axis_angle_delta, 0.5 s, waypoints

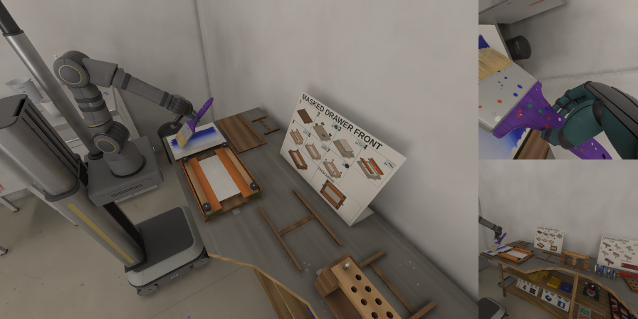R 408 44 135, 51 9 -86, -1 100 9, 27, tips 12 20 104, 19 59 105, 3 61 105. Base. Camera 228 -822 703, 29 65 -71, 89 -45 -5

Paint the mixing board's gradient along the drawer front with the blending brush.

position: 0.4 -0.1 -2.6; rotation: 0.19 -0.87 -0.45 3.0; gripper: 1.2; thumb: 0.3 2.7 -1.0; index: -0.1 -1.8 -0.6; middle: 0.0 -1.0 -0.3
base: 0.0 0.0 0.0
